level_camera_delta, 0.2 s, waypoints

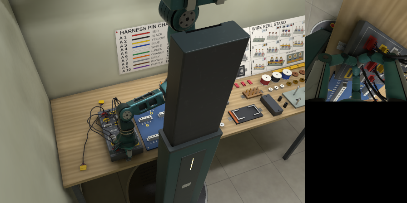R -110 1101 680, -13 98 17, -31 -21 93, 9, tips 0 -7 133, 13 8 137, -13 8 137. Base. Camera 1924, 1 75 67, 100 -2 0

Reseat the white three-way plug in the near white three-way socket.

R500505500495499498517t500485504i506503500m494504500
